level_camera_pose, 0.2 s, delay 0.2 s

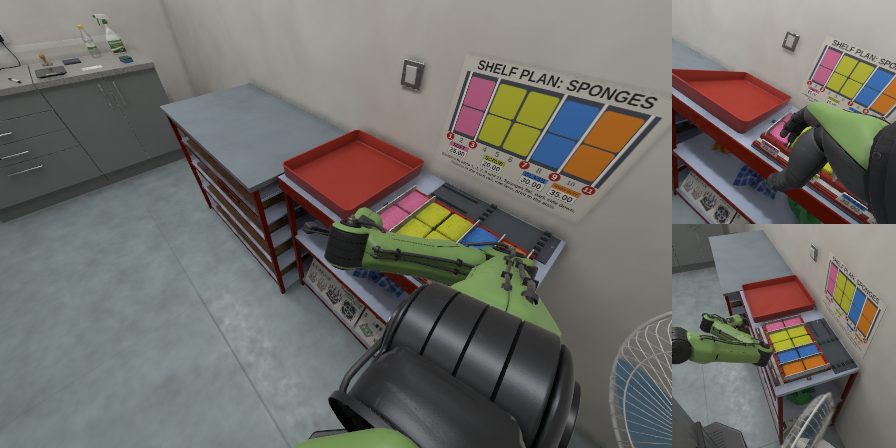R 54 499 447, -4 94 35, 55 -27 79, 60, tips 15 9 124, 24 84 125, 6 84 125, -10 40 66. Base. Head -49 46. Camera 641, 0 72 70, 100 0 0
R514625362496594535555473579060t500500500i500500500m500500500r500500500 B500500500 E500500

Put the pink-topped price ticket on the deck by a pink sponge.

done
